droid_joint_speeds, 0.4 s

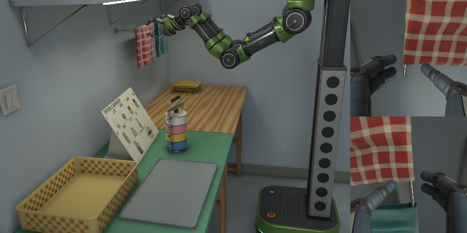R joints -9 52 87 -6 -93 6, 869 -135 561, 100 0 -5, 5 0 100, 40, tips 0 -29 146, 12 28 147, -12 28 147. L joints -12 53 86 -9 -92 8, 868 101 560, 100 0 -5, -5 0 -100, 40, tips 0 29 146, 12 -28 147, -12 -28 147. Torso joints 666. Base. Camera 176 2124 787, 25 -91 -33, -97 -26 -4

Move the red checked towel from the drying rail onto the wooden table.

[0.02, 0.16, -0.38, 0.02, 0.22, 0.01, 0.72, 0.000, 0.005, 0.000, 0.000, -0.004, -0.001, 0.000, -0.004, -0.001, 0.03, 0.17, -0.39, 0.02, 0.22, 0.02, 0.73, 0.000, -0.006, 0.000, 0.000, 0.004, 0.000, 0.000, 0.004, 0.000, 0.000, 0.000, 0.000, 0.000]
